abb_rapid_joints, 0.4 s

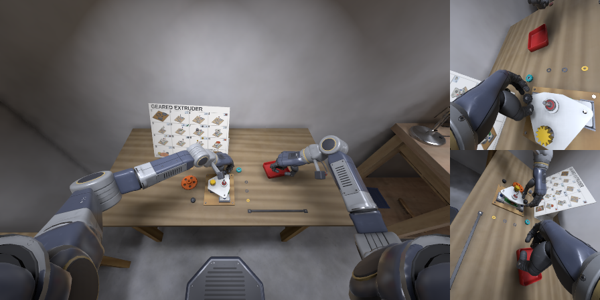R joints 60 42 -63 80 72 -85 -67, 481 -250 127, 0 1 -100, 33 94 1, 11, tips 17 28 106, 17 66 108, 7 44 74, -10 40 66, -22 39 60. L joints 27 57 -95 75 57 -41 1, 524 1 72, 0 1 -100, -62 78 0, 32, tips 15 -23 124, 23 -70 125, 6 -70 125, -10 -40 66, -21 -39 59. Torso joints 717. Base. Head 0 50. Camera 111 -1 733, 64 0 -77, 0 -100 0
T_ROB_R: MoveAbsJ [60.2,42.5,-63.2,79.5,72.1,-84.6,-66.6], vmax, fine, tool0;
T_ROB_R: g_MoveTo 11.5;
T_ROB_R: Set_thumb [17.3,28.1,106.4];
T_ROB_R: Set_index [17.4,65.5,107.7];
T_ROB_R: Set_middle [6.6,43.6,74.0];
T_ROB_R: Set_ring [-10.2,40.2,66.0];
T_ROB_R: Set_little [-21.7,39.1,59.6];
T_ROB_L: MoveAbsJ [27.2,56.9,-94.8,74.7,57.4,-40.9,1.3], vmax, fine, tool0;
T_ROB_L: g_MoveTo 31.7;
T_ROB_L: Set_thumb [15.1,-23.4,123.9];
T_ROB_L: Set_index [23.5,-70.1,125.2];
T_ROB_L: Set_middle [6.0,-70.2,124.8];
T_ROB_L: Set_ring [-9.8,-40.1,65.7];
T_ROB_L: Set_little [-21.1,-39.4,59.3];
Set_torso [716.8];
Set_base [0.0,0.0,0.0];
Set_head [0.0,50.0];

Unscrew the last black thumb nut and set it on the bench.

T_ROB_R: g_MoveTo 11.2;
T_ROB_R: Set_thumb [17.1,28.3,106.6];
T_ROB_R: Set_index [17.4,65.8,107.5];
T_ROB_R: Set_middle [6.6,43.6,74.2];
T_ROB_R: Set_ring [-10.2,40.3,66.0];
T_ROB_R: Set_little [-21.5,39.1,59.7];
T_ROB_L: MoveAbsJ [20.3,59.5,-87.4,58.3,93.6,-52.8,-58.3], vmax, fine, tool0;
T_ROB_L: Set_thumb [15.3,-24.1,123.9];
T_ROB_L: Set_index [23.5,-70.0,125.1];
T_ROB_L: Set_ring [-9.8,-40.2,65.7];
T_ROB_L: Set_little [-20.8,-39.5,59.4];
Set_base [-0.1,-0.1,0.0];
